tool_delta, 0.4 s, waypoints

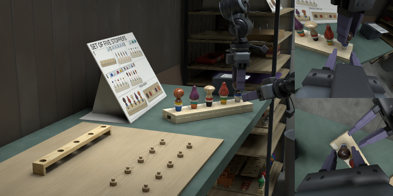R 330 342 1625, 0 100 0, 7 0 -100, 47. L 365 375 1577, -58 36 73, 79 0 62, 43. Base. Camera 439, 0 23 97, 100 1 0

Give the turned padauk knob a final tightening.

R501495451 L516484456 B500500500
